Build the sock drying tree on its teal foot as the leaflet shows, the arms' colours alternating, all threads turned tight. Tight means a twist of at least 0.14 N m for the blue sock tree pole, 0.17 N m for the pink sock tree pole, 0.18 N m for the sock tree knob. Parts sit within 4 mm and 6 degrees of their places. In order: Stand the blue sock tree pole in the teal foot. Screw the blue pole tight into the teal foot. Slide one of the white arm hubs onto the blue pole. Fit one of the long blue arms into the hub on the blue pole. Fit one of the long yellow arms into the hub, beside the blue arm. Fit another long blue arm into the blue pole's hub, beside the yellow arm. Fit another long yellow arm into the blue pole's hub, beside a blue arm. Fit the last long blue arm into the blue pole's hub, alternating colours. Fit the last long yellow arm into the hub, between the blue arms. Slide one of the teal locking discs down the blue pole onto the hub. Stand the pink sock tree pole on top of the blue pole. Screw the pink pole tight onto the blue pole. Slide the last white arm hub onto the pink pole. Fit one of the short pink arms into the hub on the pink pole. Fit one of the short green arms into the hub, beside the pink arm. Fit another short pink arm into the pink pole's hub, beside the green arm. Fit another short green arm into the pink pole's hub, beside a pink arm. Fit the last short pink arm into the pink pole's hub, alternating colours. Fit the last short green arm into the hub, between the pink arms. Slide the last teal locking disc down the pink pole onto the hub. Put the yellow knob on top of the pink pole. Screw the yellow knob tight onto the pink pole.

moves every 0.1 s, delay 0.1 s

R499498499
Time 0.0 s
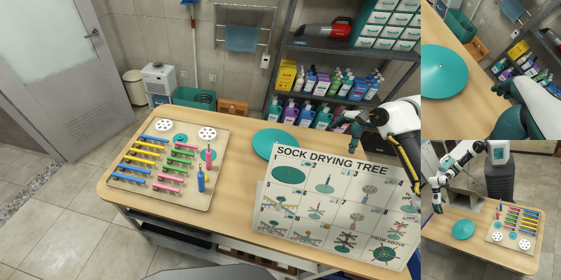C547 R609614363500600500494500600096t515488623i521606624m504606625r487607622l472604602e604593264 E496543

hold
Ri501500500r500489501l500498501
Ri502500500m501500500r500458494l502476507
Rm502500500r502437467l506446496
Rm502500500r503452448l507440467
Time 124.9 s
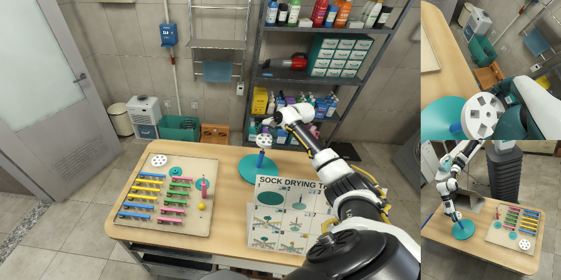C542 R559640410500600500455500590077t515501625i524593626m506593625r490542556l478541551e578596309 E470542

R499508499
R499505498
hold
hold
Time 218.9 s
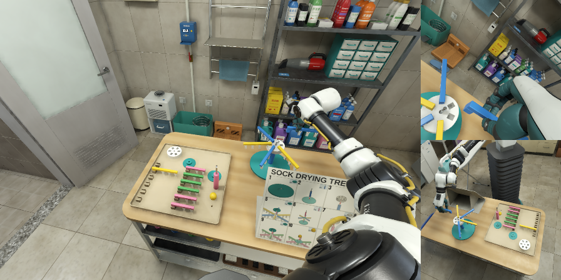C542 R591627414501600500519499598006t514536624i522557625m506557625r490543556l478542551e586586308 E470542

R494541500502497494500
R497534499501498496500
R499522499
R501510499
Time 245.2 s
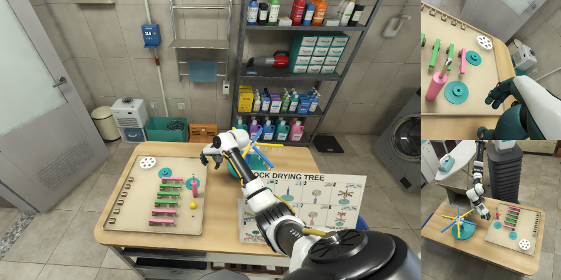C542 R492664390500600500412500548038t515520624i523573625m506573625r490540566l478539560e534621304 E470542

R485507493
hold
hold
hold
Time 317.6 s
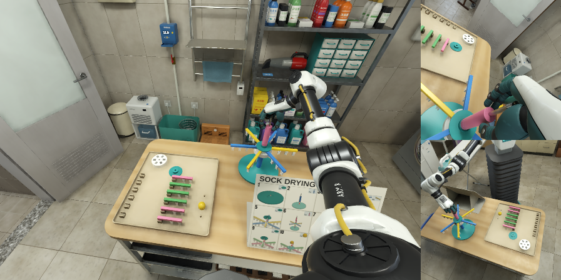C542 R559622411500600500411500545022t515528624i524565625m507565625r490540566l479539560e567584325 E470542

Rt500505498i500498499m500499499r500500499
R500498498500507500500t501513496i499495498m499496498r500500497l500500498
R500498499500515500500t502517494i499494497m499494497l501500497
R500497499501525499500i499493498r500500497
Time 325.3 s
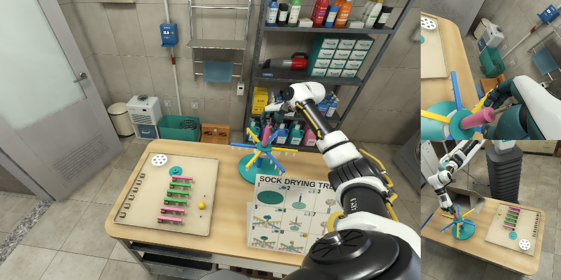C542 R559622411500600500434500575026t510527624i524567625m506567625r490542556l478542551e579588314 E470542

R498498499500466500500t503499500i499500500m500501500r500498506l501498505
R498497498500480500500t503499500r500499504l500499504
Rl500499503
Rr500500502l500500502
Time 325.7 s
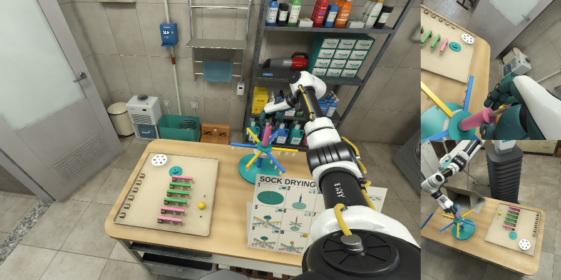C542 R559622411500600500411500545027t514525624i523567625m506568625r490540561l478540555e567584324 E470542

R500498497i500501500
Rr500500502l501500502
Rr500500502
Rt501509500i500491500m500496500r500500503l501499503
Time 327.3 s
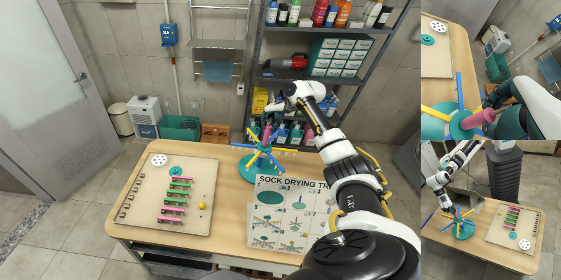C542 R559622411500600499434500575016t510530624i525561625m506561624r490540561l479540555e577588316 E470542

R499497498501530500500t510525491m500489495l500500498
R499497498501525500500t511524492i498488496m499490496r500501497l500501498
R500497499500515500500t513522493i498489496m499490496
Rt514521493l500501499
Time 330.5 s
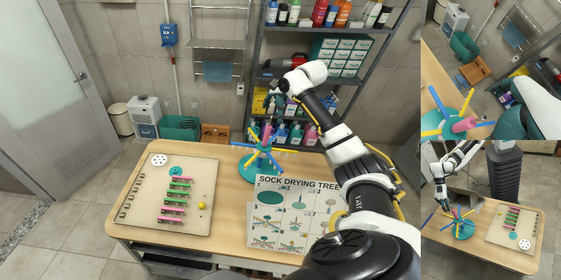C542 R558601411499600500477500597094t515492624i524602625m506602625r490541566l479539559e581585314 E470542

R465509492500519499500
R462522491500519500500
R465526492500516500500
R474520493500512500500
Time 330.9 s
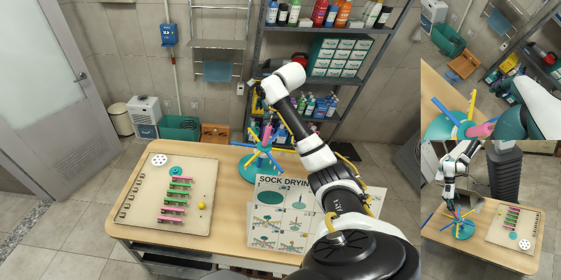C542 R546605408499600500501500600094t515492624i524602625m506602625r490541566l479539559e570595317 E470542

R485510496500507500500
hold
hold
hold
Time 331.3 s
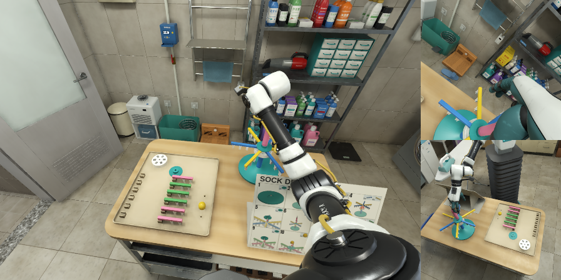C542 R541609407499600500510500599094t515492624i524602625m506602625r490541566l479539559e561602317 E470542

hold
R499498498 B503503503
B510511510
B519523520
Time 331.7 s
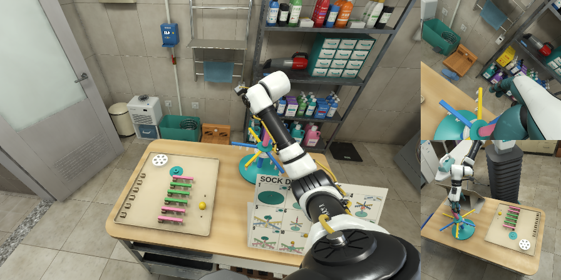C542 R540609407499600500510500600094t515492624i524602625m506602625r490541566l479539559e560602317 E470542

B528534529
B534541535
B537543538
B535542537
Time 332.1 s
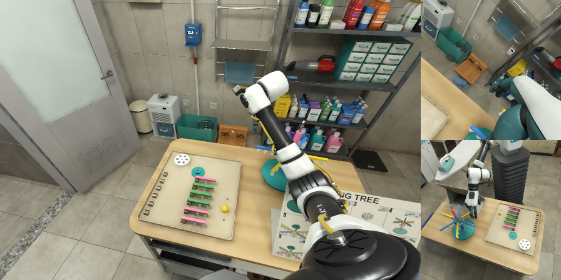C542 R539609407499600500510500600094t515492624i524602625m506602625r490541566l479539559e563603315 E470542

B530535531
R508499497500500500500 B522526523
B512513512
R505498497 B506506506
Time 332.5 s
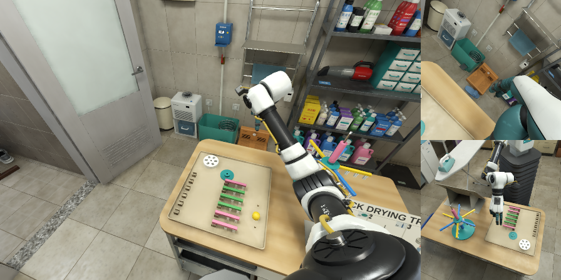C542 R543610406500600500510500600094t515492624i524602625m506602625r490541566l479539559e566602315 E470542

B510508509
B520516517
B530523524
R485499503 B537529529
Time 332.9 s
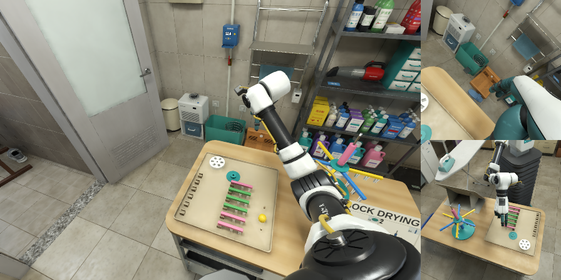C541 R540609408499600500510500600094t515492624i524602625m506602625r490541566l479539559e559602317 E470542

B540532532
B540533532
B536529529
B530523524
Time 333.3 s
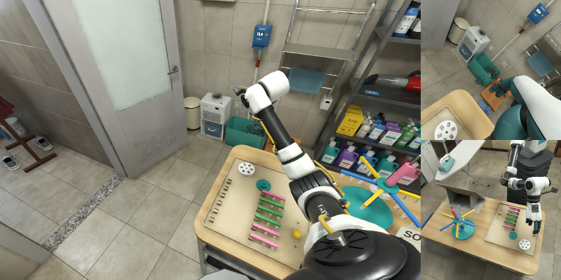C542 R541610407500600500510500600094t515492624i524602625m506602625r490541566l479539559e565602314 E470542

B520516517
B509507508
hold
hold
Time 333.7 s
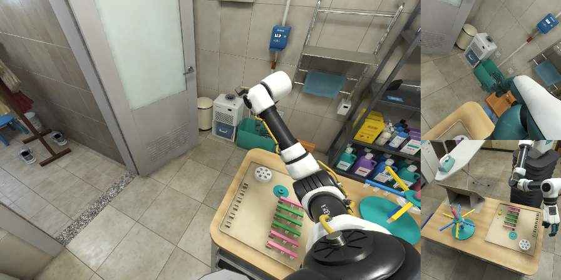C542 R543609406500600500510500600094t515492624i524602625m506602625r490541566l479539559e564602315 E470542

hold
hold
hold
hold
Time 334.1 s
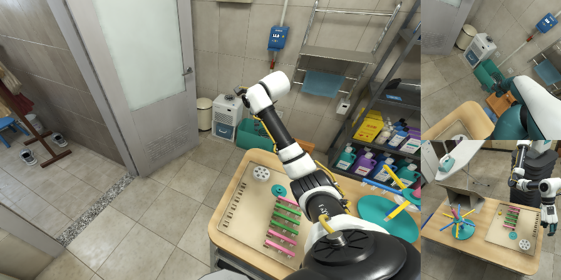C542 R541609407500600500510500600094t515492624i524602625m506602625r490541566l479539559e560602317 E470542

hold
hold
R502489498
R502484497
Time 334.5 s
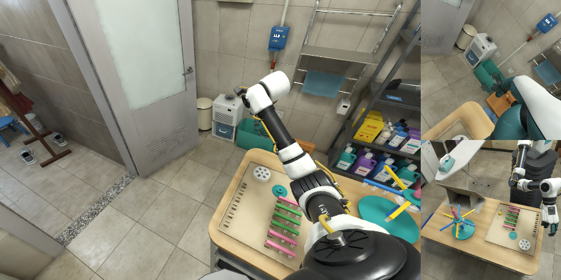C542 R541609407500600500510500600094t515492624i524602625m506602625r490541566l479539559e560602317 E470542

R507503496500498500500
R513532494500497500500
R518551493500497500500
R520554492500497500500
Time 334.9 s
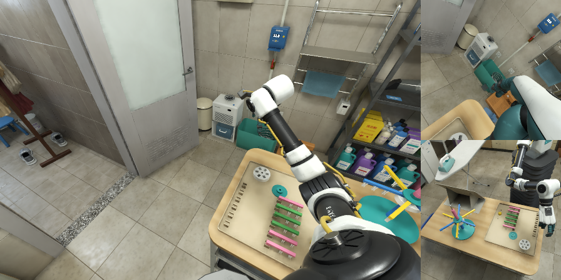C542 R545615406500600500507500600094t515492624i524602625m506602625r490541566l479539559e566601314 E470542

R519554492500497500500
R518554493501497500500
R517555493501496500500
R518555493500496500500
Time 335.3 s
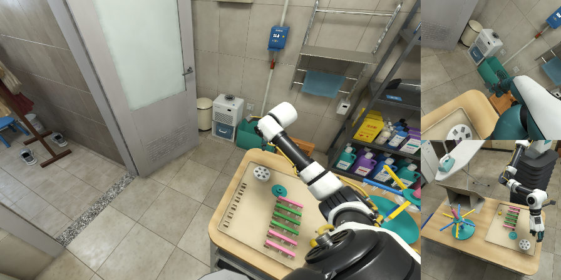C542 R552636404500600500503500600094t515492624i524602625m506602625r490541566l479539559e575604304 E470542

R519554493500497500500
R518552493500497500500
R515544494
R510532496501498500500
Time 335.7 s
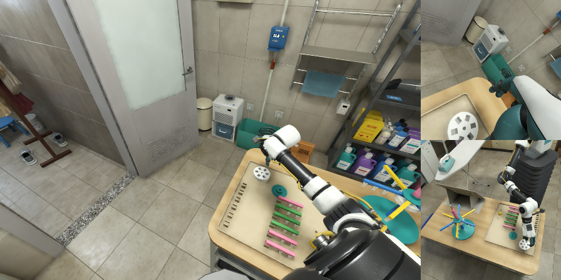C542 R559658401500600499498501600094t515492624i524602625m506602625r490541566l479539559e577607298 E470542

R505518497
hold
R500499499
hold
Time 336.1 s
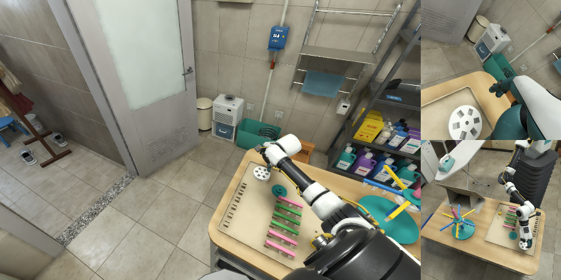C542 R561664400500600500497500600094t515492624i524602625m506602625r490541566l479539559e576610296 E470542

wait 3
R499498501
hold
R498498500
hold
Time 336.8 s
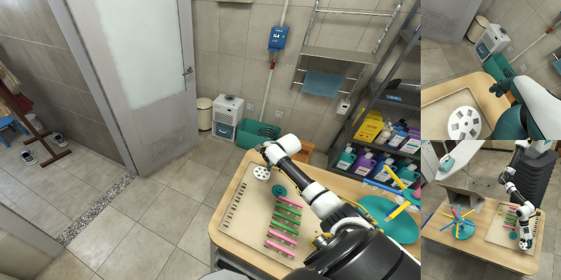C542 R561664401500600500497500600094t515492624i524602625m506602625r490541566l479539559e575610297 E470542

R499498499
hold
R500507499
R500522499
R499533498
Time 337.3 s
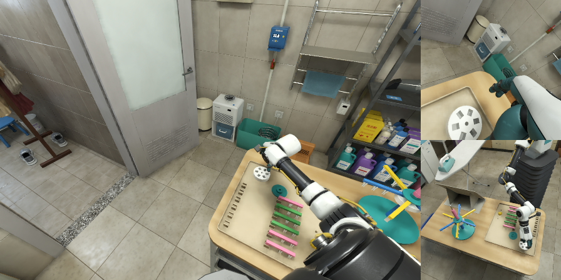C542 R561666401500600500497500600094t515492624i524602625m506602625r490541566l479539559e575610297 E470542

R498534499
R498523499500500500500
R499511499
hold
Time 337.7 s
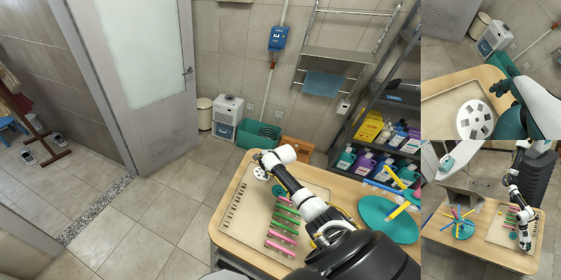C542 R561678401500600500497500600094t515492624i524602625m506602625r490541566l479539559e568615297 E470542

hold
hold
hold
R500512499
R500525499
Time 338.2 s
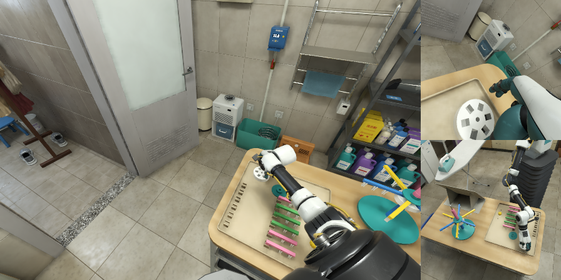C542 R561678401500600500497500600094t515492624i524602625m506602625r490541566l479539559e567615297 E470542

R499529499
R499520499
R499510499
hold
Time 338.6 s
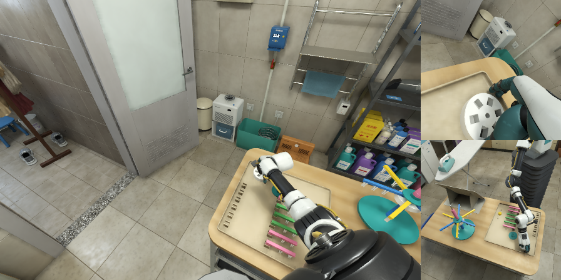C542 R561688401500600500497500600094t515492624i524602625m506602625r490541566l479539559e562617299 E470542

hold
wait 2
Rt500506500i500495500m500495500
hold
Rt500505500i500496500m500495500
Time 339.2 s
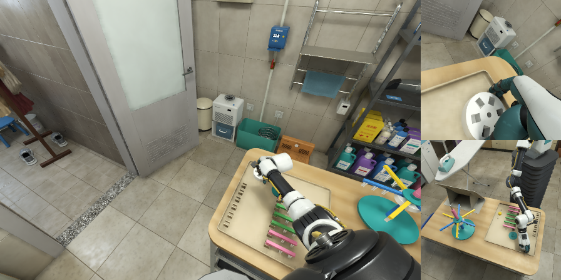C542 R561689401500600500497500600091t515494624i524600626m506600625r490541566l479539559e561617299 E470542

Rt500505500i500496500m500495500
Rt500506500i500496500m500495500
Rt500501500i500499500m500495500
Rt500506501i499499500m500498500
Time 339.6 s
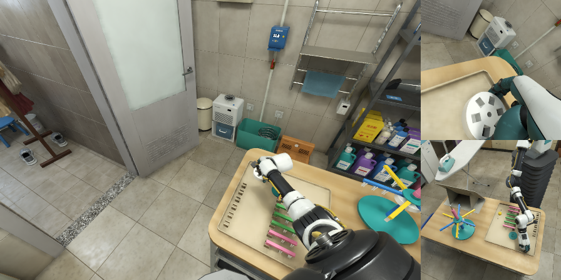C542 R561689401500600500497500600080t515499624i524595625m506593625r490541566l479539559e561617299 E470542

Rt500515501i499494501m500494500r500500497l500500498
Rt500524500i499490501m500491500l501500497
Rt501524500i499489501m500489500r500500497
Ri499488501m500488499r500500497l501501497
Rr500500497
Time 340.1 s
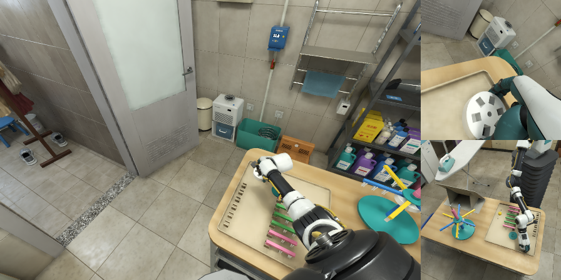C542 R561689401500600500497500600077t515502625i524594626m506594625r490540562l479539556e561617299 E470542

Rt501523499r500500497l500500498
Rr500500497l500500498
R500497499
Rr500501497l500501498
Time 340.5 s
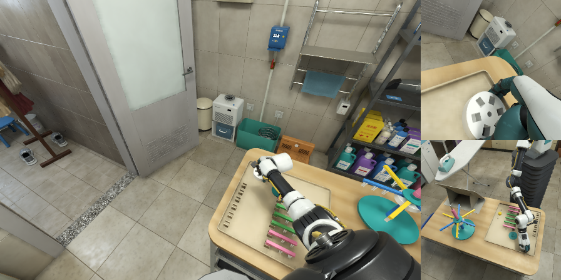C542 R561689401500600500497500600077t515502625i524594626m506594625r490540559l479540553e561617299 E470542

hold
hold
R499497499r500501499l500501499
R499493499
R499486499
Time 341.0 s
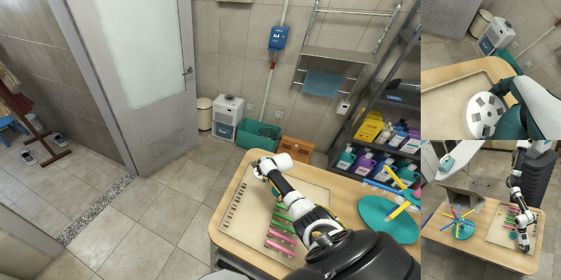C542 R561689401500600500497500600077t515502625i524594626m506594625r490541557l478541551e561617299 E470542

R499471499r499501499
R500456499
R500443499
R500437499
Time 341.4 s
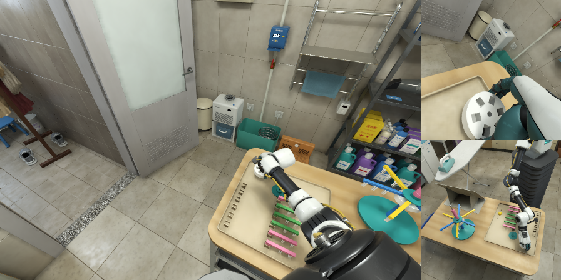C542 R561680401500600500497500600077t515502625i524594626m506594625r490543556l478542551e567615297 E470542

R501436500499502500500
R503435502499504500500
R506436505499507500500
R509436507500510500500
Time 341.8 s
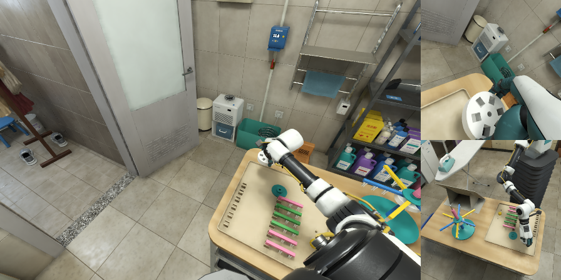C542 R562656401500600500500500600077t515502625i524594626m506594625r490543556l478542551e579606297 E470542

R513438509500513500500
R516439511500516500500
R517440513500518501500
R518440513500519500500
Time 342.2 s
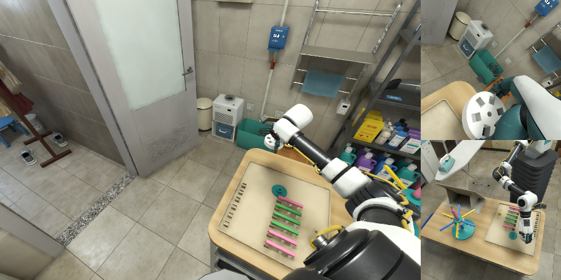C542 R568630405500600500519500598077t515502625i524594626m506594625r490543556l478542551e586591304 E470542

R519440513500519500500
R519441513500519500500
R519441514500519500500
R518442513500519499500
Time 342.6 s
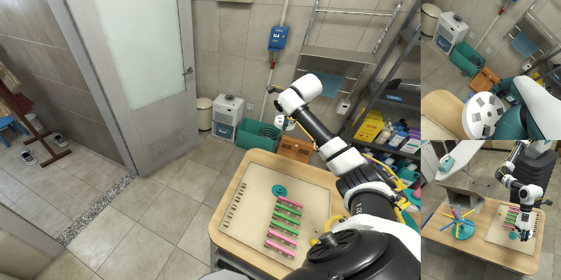C542 R575610410499600500540500591077t515502625i524594626m506594625r490543556l478542551e581589312 E470542

R514452510499515499500
R510463507499511499500
R505479503500506499500
hold
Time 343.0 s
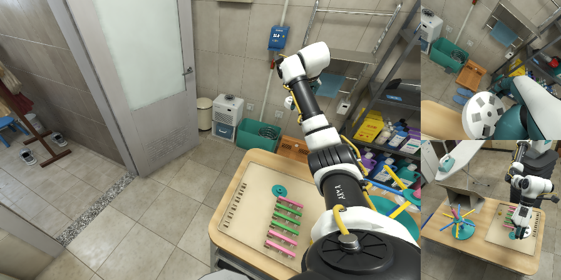C542 R581592414499600500559501581077t515502625i524594626m506594625r490543556l478542551e567584325 E470542

hold
hold
R500498498t500523499
B499499497
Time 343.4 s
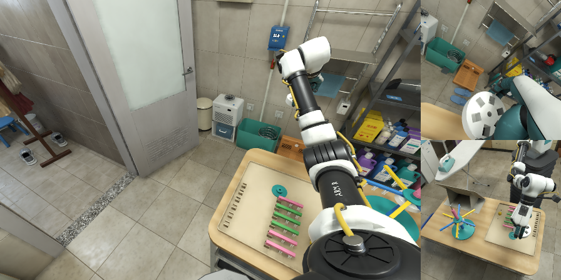C542 R582590415500600500560500580077t515502625i524594626m506594625r490543556l478542551e565584326 E470542

B495495487
B489489472
B483484457
B479480445
